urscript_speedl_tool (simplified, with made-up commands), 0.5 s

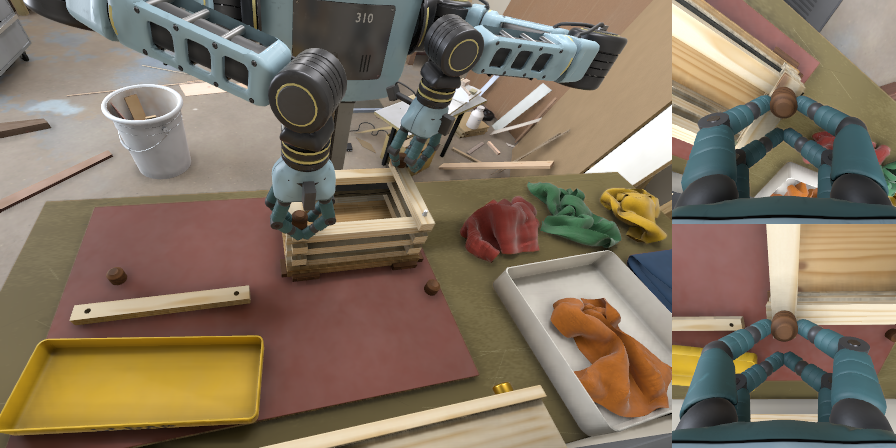R -9 387 323, 0 100 0, 98 0 20, 20, tips 19 -17 131, 19 19 131, -19 5 127, -19 -6 127. L 196 389 511, 0 100 0, 71 0 71, 19, tips 18 17 130, 19 -18 131, -19 -6 127, -19 5 127. Base. Camera 551, 9 76 65, 99 -12 0

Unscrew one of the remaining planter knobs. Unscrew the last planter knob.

right: speedl(in_tool([0.021, 0.034, 0.000, 0.00, 0.00, -2.15]), a=5)
right: rq_move(243)
right: set_thumb([0.000, 0.000, 0.000])
right: set_index([0.000, 0.000, 0.000])
right: set_middle([0.000, 0.000, 0.000])
right: set_ring([0.000, 0.000, 0.000])
left: speedl(in_tool([0.021, 0.034, -0.002, 0.01, 0.00, -2.15]), a=5)
left: rq_move(245)
left: set_thumb([0.000, 0.000, 0.000])
left: set_index([0.000, 0.000, 0.000])
left: set_middle([0.000, 0.000, 0.000])
left: set_ring([0.000, 0.000, 0.000])
set_base([0.000, 0.000, 0.000])
